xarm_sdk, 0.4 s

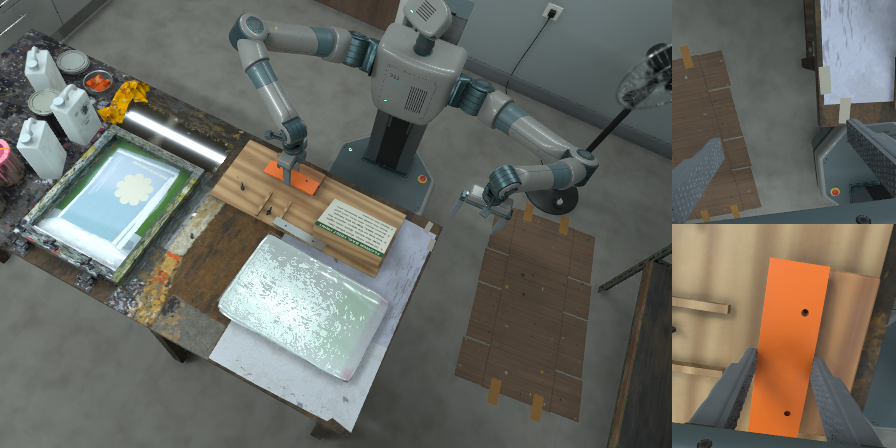R 555 -256 64, 0 0 -100, -100 6 0, 56. L 523 380 186, 0 0 -100, 0 -100 0, 128. Base. Camera 1447 122 1579, -46 -9 -88, -39 91 11
right.set_servo_cartesian([555.1, -256.3, 64.0, -179.8, 0.2, -93.2])
right.set_gripper_position(369)
left.set_servo_cartesian([522.7, 379.5, 186.3, 180.0, 0.1, 0.0])
left.set_gripper_position(850)
base.move(0.0, 0.0, 0.0)

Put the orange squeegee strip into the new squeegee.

right.set_servo_cartesian([553.4, -256.9, 50.9, -179.9, 0.3, -93.2])
right.set_gripper_position(312)
left.set_servo_cartesian([523.0, 379.4, 186.2, 179.9, 0.1, 0.0])
base.move(0.1, 0.0, 0.0)
